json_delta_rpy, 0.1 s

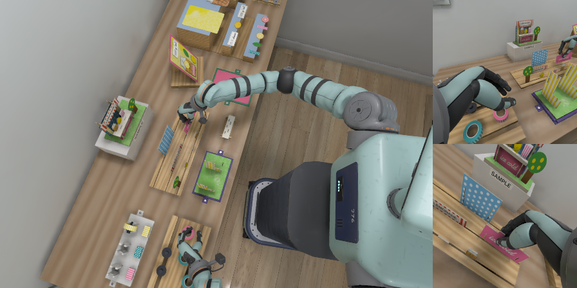R 581 -256 896, -7 26 -96, 98 -16 -11, 0, tips 13 35 105, 18 47 105, 4 46 105. L 477 144 965, -10 -64 -77, -99 15 0, 15, tips 12 -26 105, 18 -53 105, 4 -53 105. Base. Camera 415 85 1809, 4 -28 -96, -99 -15 0

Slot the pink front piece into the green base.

{"right": {"position": {"x": -9.2, "y": 12.7, "z": 13.3}, "rotation": {"roll": -0.2, "pitch": -0.6, "yaw": 0.2}}}
